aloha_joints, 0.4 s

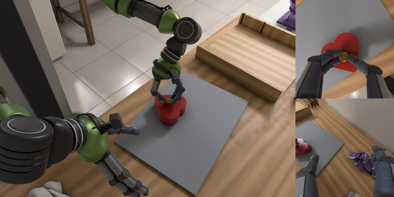R joints 14 5 98 54 -103 35, 582 -190 230, 62 34 -70, 57 -82 11, 126, tips 0 -75 146, 12 74 147, -12 74 147. L joints -2 9 75 38 -101 40, 515 113 70, 23 -21 -95, -73 -69 -3, 12, tips 0 14 142, 12 -16 145, -12 -15 145. Torso joints 819. Camera 721 -383 709, -32 56 -77, 86 50 0
[-0.030, 0.159, 1.313, 0.668, -1.769, 0.702, 0.09, 0.000, 0.014, 0.142, 0.012, -0.016, 0.145, -0.012, -0.015, 0.145, 0.253, 0.094, 1.715, 0.948, -1.801, 0.608, 1.00, 0.000, -0.075, 0.146, 0.012, 0.074, 0.147, -0.012, 0.074, 0.147, 0.819]

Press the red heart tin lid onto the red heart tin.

[-0.029, 0.171, 1.261, 0.664, -1.742, 0.679, 0.00, 0.000, -0.004, 0.134, 0.012, 0.002, 0.138, -0.012, 0.002, 0.138, 0.251, 0.099, 1.708, 0.947, -1.799, 0.609, 1.00, 0.000, -0.075, 0.146, 0.012, 0.074, 0.147, -0.012, 0.074, 0.147, 0.818]
